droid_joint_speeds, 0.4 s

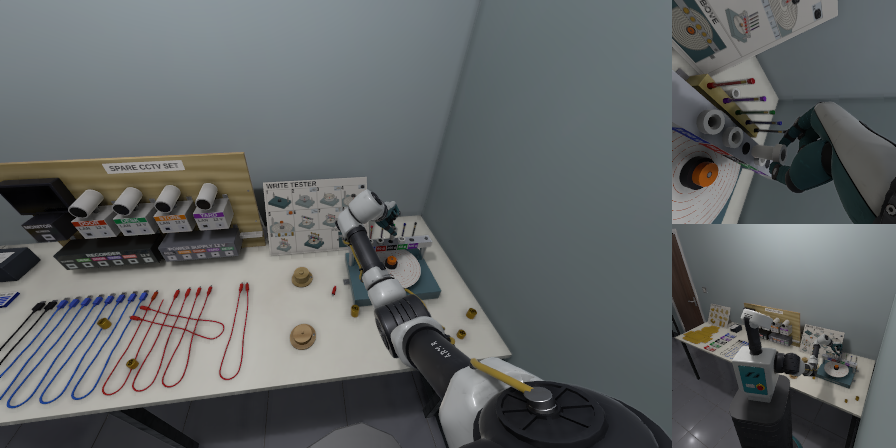R joints 39 16 64 -32 -78 10, 556 -509 205, -30 -53 -79, 86 -50 1, 11, tips 15 30 124, 15 65 125, 6 45 63, -10 42 56, -22 42 51. Torso joints 423. Base. Camera 72 -44 738, 70 -35 -62, -45 -89 0

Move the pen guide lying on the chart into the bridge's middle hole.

[-0.03, -0.01, -0.06, -0.02, 0.07, 0.07, 1.00, 0.000, 0.000, 0.000, 0.000, 0.000, 0.000, 0.000, 0.000, 0.000, 0.000, 0.000, 0.000, 0.000, 0.000, 0.000, 0.000, 0.000, 0.000, 0.000]
